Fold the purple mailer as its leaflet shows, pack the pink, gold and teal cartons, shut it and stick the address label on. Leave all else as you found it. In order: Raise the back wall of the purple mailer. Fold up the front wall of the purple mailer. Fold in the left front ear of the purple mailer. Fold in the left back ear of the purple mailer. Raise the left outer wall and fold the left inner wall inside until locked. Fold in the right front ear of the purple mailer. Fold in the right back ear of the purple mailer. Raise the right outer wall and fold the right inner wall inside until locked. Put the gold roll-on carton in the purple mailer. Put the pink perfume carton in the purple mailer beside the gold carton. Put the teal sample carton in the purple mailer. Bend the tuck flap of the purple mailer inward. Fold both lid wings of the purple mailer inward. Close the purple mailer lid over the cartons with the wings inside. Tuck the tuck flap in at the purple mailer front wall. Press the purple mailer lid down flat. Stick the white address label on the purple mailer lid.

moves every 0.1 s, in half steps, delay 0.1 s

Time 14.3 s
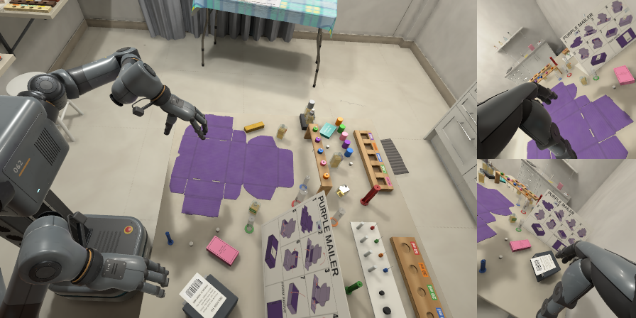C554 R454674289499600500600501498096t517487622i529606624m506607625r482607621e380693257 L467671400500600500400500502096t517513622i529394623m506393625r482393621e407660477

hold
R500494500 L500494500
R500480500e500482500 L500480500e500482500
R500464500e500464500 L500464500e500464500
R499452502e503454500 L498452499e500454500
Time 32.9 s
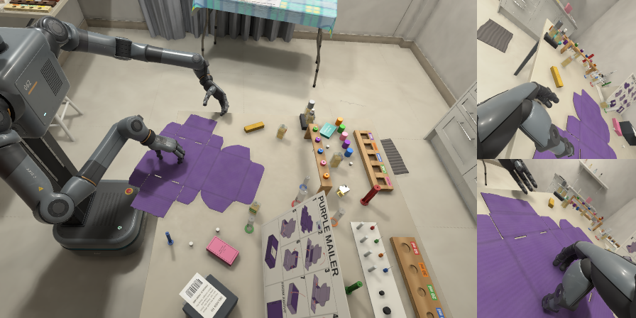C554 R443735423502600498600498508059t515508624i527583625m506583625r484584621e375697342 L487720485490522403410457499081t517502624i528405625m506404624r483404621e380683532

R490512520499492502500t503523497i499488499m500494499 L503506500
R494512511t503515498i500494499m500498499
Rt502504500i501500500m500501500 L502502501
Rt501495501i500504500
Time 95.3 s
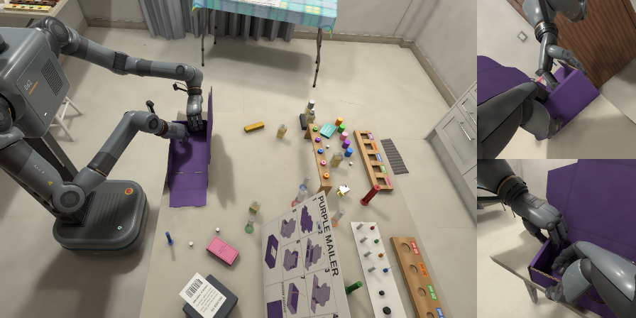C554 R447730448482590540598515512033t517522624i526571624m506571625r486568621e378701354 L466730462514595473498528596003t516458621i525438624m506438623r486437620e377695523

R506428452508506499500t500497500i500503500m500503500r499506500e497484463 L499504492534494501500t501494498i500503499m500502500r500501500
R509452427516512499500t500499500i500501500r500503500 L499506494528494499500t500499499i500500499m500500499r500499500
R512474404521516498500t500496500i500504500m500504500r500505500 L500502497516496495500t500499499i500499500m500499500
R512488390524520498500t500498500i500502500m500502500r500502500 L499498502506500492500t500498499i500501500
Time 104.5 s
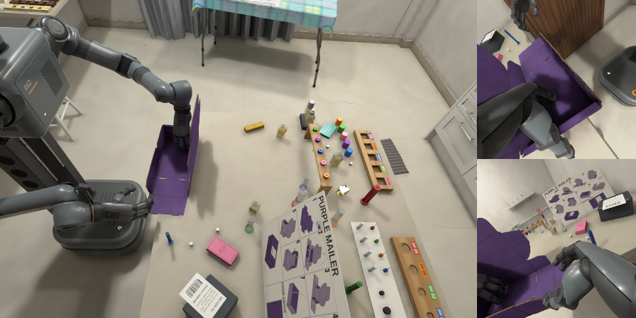C554 R429716365533544583590512458055t516511624i527582624m506583625r484583621e301691333 L453728447501594534501466594091t516507624i529399625m506400625r483399622e390689510

L499514502
Lt501500500m500496500
hold
L500512503m500495500
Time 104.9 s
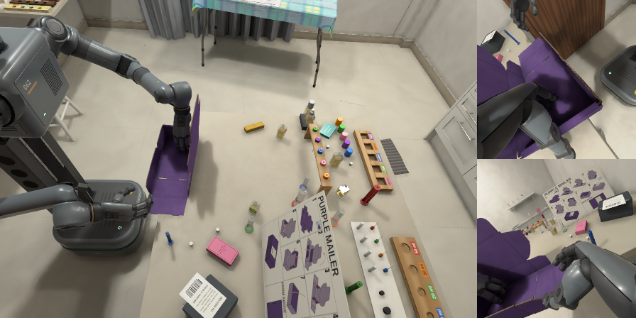C554 R429716365533544583590512458055t516511624i527582624m506583625r484583621e301691333 L453729446502594533501467594093t516509623i529398625m506401625r482398621e389690511

Lm500494500
R502504501501500498500 Lm500493500
R500520510504504491500
R499538522508506483500 L500514503m500492499
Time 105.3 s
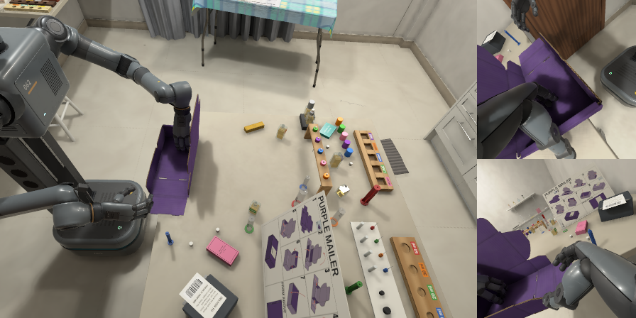C554 R429717365533544583590511458055t516511624i527582624m506583625r484583621e301691333 L453729446502595532501468595092t517509623i529398625m506401625r482398621e389690511

R502544541509510482500
R507542558506512485500 Li500500499m500491499
R512526561504510491500 Li500500499m500490500
R513510550502508497500
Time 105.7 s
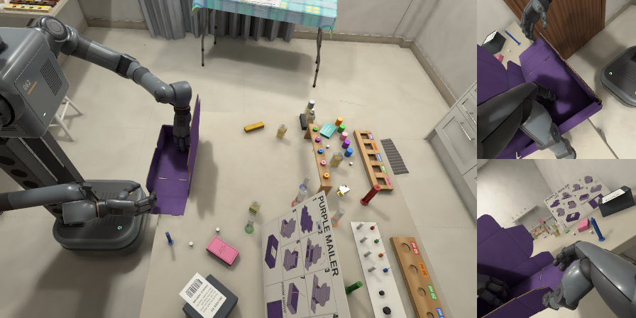C554 R429725374544535583588503452055t516511624i527582624m506583625r484583621e298698344 L453729446502595532501468595093t517509623i529398625m506400624r482398621e389690511

R521502528 Lm500491500
R533500512500500503500 Lm500490500
R550502510500496503500 Li500500501
R562504517501490506500 Lm500490500
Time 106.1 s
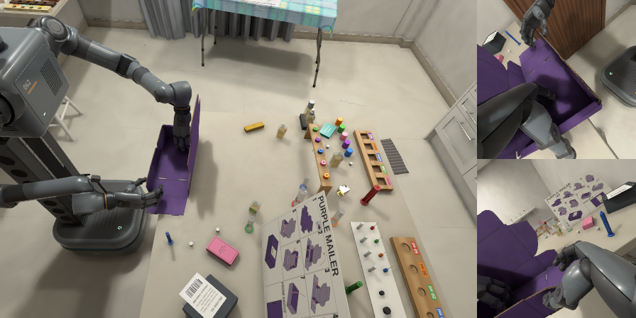C554 R434726381547534582586502450055t516511624i527582624m506583625r484583621e301705355 L453729447502595532501468595093t517509623i529398624m506399624r482398621e389690511

R562504531502474507500 Lm500489500
R555504543502462507500t501501500
R545502551500460507500
R531500558497464508500 Lm500488499
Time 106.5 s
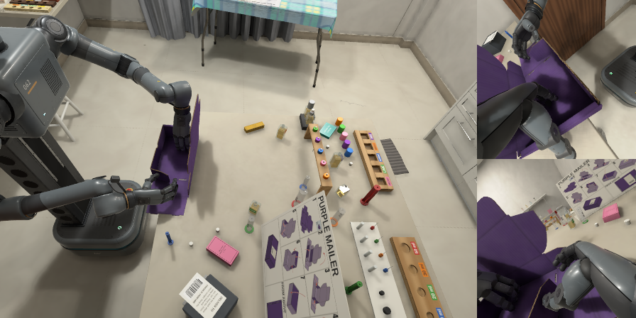C554 R446726389527534590595507469057t516509624i527582624m506583625r484583621e319707344 L453729446502595532501468595093t517509623i529398625m506400625r482398621e389690511

R511498566494474511500 Lm500487499
R495500564492482511500
R486500549493488510500 Lm500486499
R486498529495492506500t501500499
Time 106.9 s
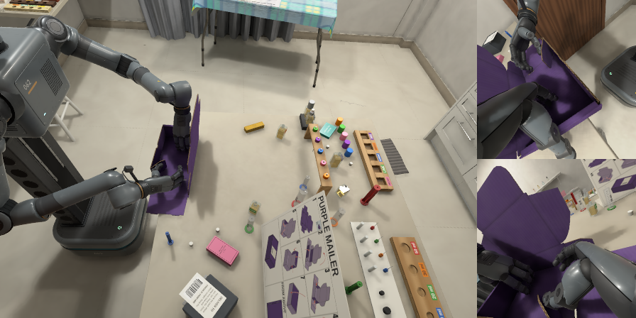C554 R447726402507539592598513487055t517511624i527582624m506583625r484583621e332706338 L453729447502595532501468595094t517509623i529398625m506399625r482398621e389690511

R493498492501500506500
R501500456506506505500t501497500i500503501m500503500r500502500
R505498424510514503500t500494500i500503500r500503500 Lm500486498
R508496406509520502500t500495500i500501500m500502500r500501500
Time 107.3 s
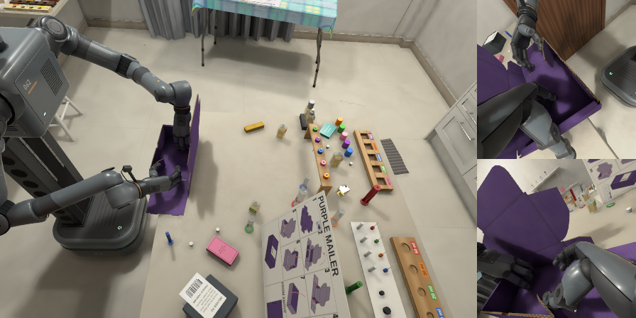C554 R446725398506537593598517486056t518511623i527584625m506584625r484584621e331705337 L453729447502595532501468595094t517509623i529398625m506399625r482398621e389690511

R512492407506524505500t500493500i500504500m500505500r500505500
R513490420505528506500t499498500i500502500m500502500r500502500
R512486444508534509500t499494500i501507500m500507500r499507500
R511480468513540510500t499499500i500502500m500502500r500502500
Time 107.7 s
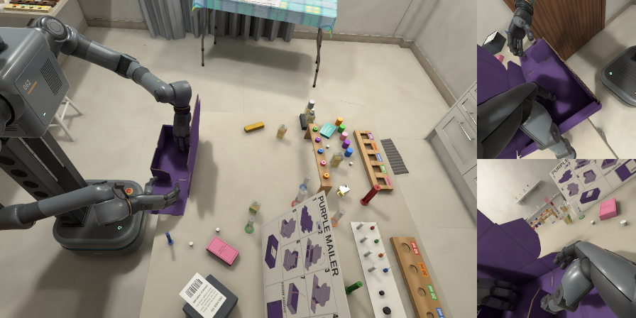C554 R447723380523533591593521469066t517505623i527587625m506588625r484588621e325703334 L453729447502595532501468595094t517509623i529398625m506399625r482398621e389690511

R522482481512538507500t500493500i501507500m500507500r499507500 Lm500485498
R536488489511528506500
R558498496508514503500
R570508503502502501500
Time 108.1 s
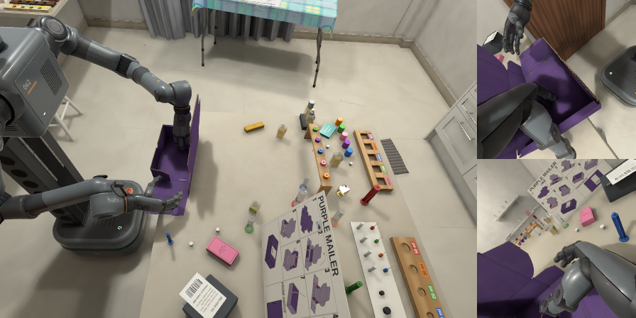C554 R453719376543527586582529450079t517499623i528594625m506594625r483595621e322709346 L453729447502595532500468595094t517509623i529398625m506398625r482398621e389690511

R559514521500484500500
R537516540499470502500 Lm500485498
R516514542499468502500
R504510535500470500500
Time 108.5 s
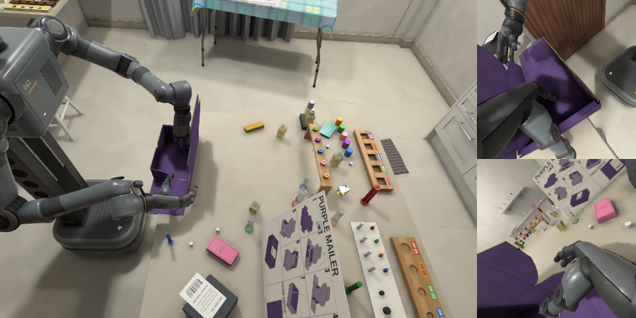C554 R463721382530527591588530462080t517498623i528595625m506595625r483595621e336709342 L453729447502595532501468595094t517509623i529398625m506398625r482398621e389690511

R487506520500474500500e516486479
R474500505500478500500e500486480
R457500501499474502500
R448500506499468502500
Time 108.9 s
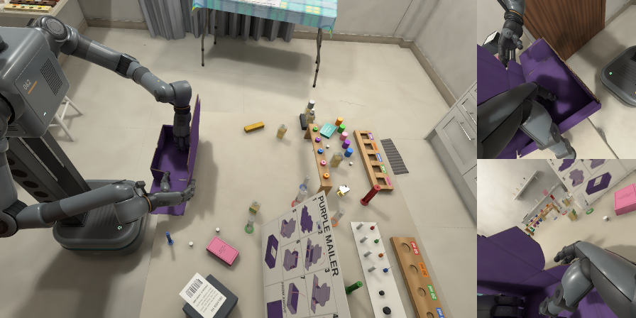C554 R458722386513527596593529479081t517498623i528595625m506595625r483596621e340705337 L453729447502595532501468595094t517509623i529398625m506398625r482398621e389690511

R449500522500472500500
R457502538500482500500
R472502554
R488502563502500501500 Lm500484497
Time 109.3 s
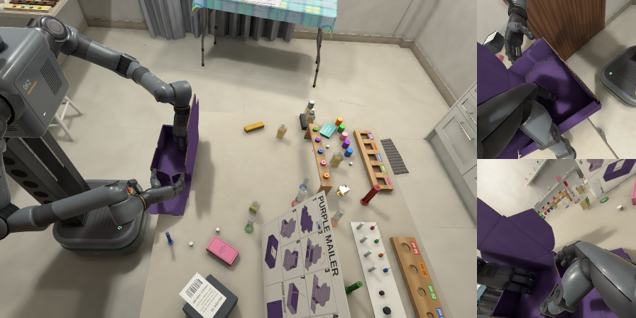C554 R448721392497527596596529495082t517498623i528598624m506596625r483596621e337703333 L453729447502595532501468595094t517509623i529398625m506398625r482398621e389690511

R507502565502512501500i500497500
R522500561500524500500i500498500
R527498548500526500500
R525498531500522500500 Lm500484498
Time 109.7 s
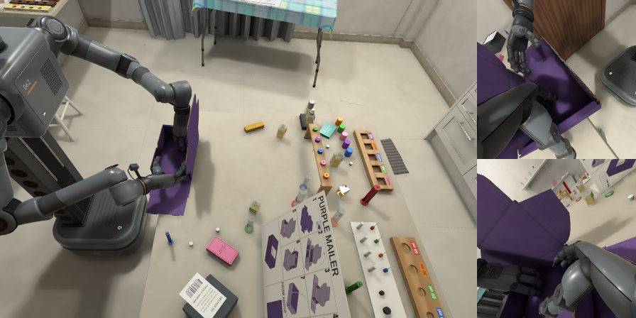C554 R449721404505527596595529486080t517498623i528594625m506596625r483596621e335707339 L453729447502595532501468595094t517509623i529398625m506398624r482398621e389690511

R516500515502514501500i500501500
hold
Ri500501500
Ri500501500
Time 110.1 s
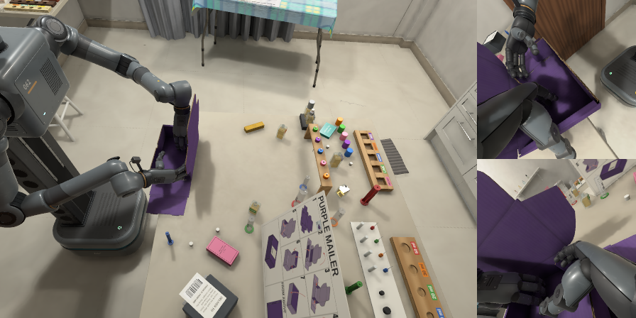C554 R452721408515527595593530477080t517498623i528594625m506595625r483596621e334711347 L453729447502595532500468595094t517509623i529398625m506398624r482398621e389690511

hold
Ri500502500
R505504496
hold
R505504496
hold
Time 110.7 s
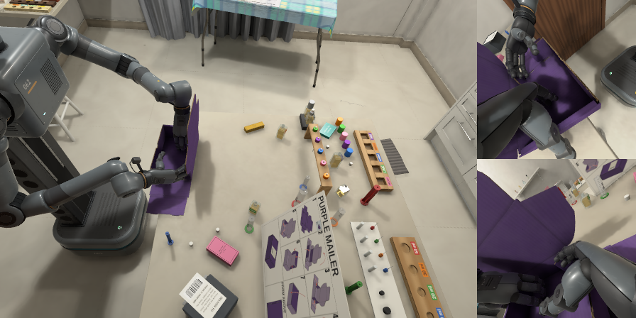C554 R452721408515527595593530477080t517498623i528594625m506595625r483596621e334711346 L453729447502595532500468595094t517509623i529398625m506397624r482398621e389690511

hold
Ri500502499 Lm500485499
R503502492
R502502477
R502500457 Lm500485498
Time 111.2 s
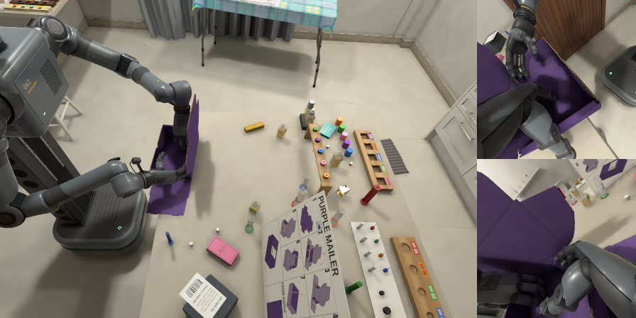C554 R452721407515527595593530477081t517498623i528595625m506595625r483596621e334710346 L453729447502595532500468595094t517509623i529398625m506398625r482398621e389690511

R501496438i500502500
R499494424498500499500
R498494419498500496500
R492488417496502489500i500499500 Lm500485497
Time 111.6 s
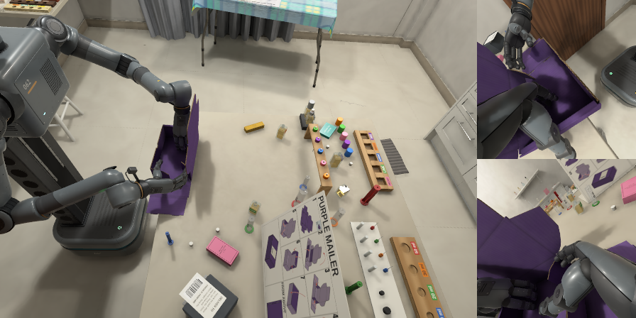C554 R451720395516527595593529476082t517498623i528597624m506595625r483596621e332706338 L453729447502595532500468595094t517509623i529398625m506398625r482398621e389690511

R482482414490506480500
R472478414486508472500
R467476413483510465500i500499500
R471478426487510468500
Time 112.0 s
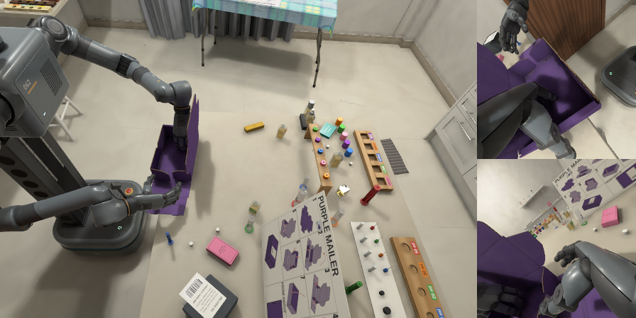C554 R447716377523531592595514471081t517498623i528596624m506595625r483596621e323700332 L453729447502595532501468595094t517509623i529398625m506398625r482398621e389690511

R479486444491506476500
R489492467494502485500
Lm500484497
hold
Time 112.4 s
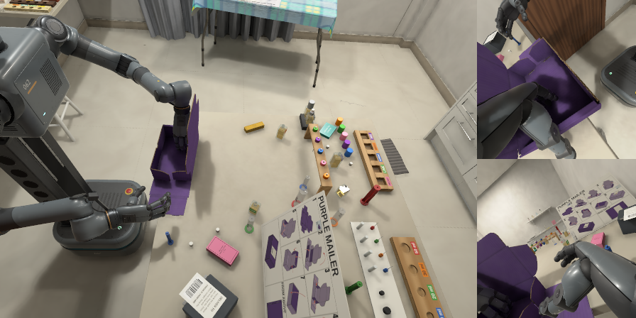C554 R442712364534533588594493466081t517498623i528595624m506595625r483596621e314697332 L453729447502595532500468595094t517509623i529398625m506398625r482398621e389690511

hold
hold
R504502498
hold
R505504496499502502500 Lm500485498
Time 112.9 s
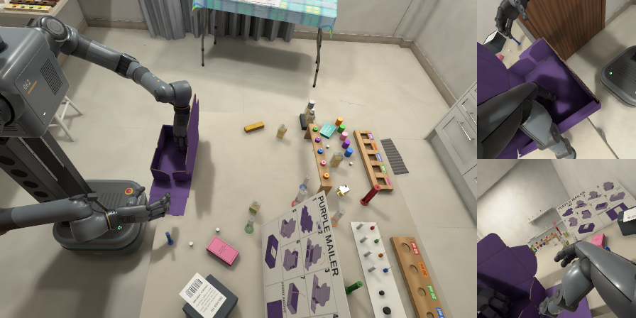C554 R442712364534533588594493466081t517498623i528595624m506595625r483596621e314697332 L453729447502595532500468595094t517509623i529398625m506398624r482398621e389690511

R509508494499504504500e501492488
R516510492498508506500e506476472
R520510487496510505500e511460456
R520510487496510502500e513448445
